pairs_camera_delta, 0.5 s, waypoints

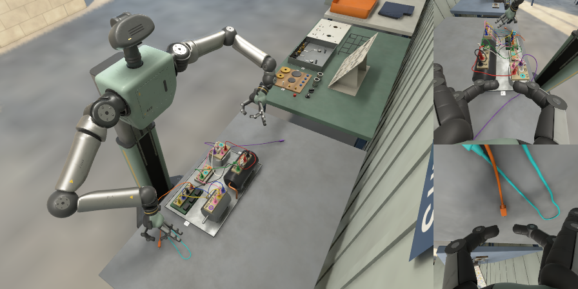R -264 430 1244, 12 94 33, 99 -10 -6, 22, tips 0 -20 129, 23 103 129, 0 19 131, -23 102 129. L 161 -149 1456, -52 85 -7, -78 -44 44, 22, tips 0 21 129, 23 -102 129, 0 -19 130, -23 -98 133. Base. Camera 1247, -4 -66 -75

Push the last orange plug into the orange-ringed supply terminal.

R: position x=+2 y=+23 z=+24 rotation rx=-0.6 ry=+0.0 rz=-0.6 grip=+1 thumb thumb_x=+0 thumb_y=+0 thumb_z=+0 index index_x=+0 index_y=+0 index_z=+0 middle middle_x=+0 middle_y=+0 middle_z=+0 ring ring_x=+0 ring_y=+0 ring_z=+0 | L: position x=+0 y=+0 z=+0 rotation rx=+0.1 ry=+0.0 rz=+0.0 grip=-1 thumb thumb_x=+0 thumb_y=+0 thumb_z=+0 index index_x=+0 index_y=+0 index_z=+0 middle middle_x=+0 middle_y=+0 middle_z=+0 ring ring_x=+0 ring_y=-4 ring_z=-4 | base forward=+0 left=+0 turn_left=+0.0
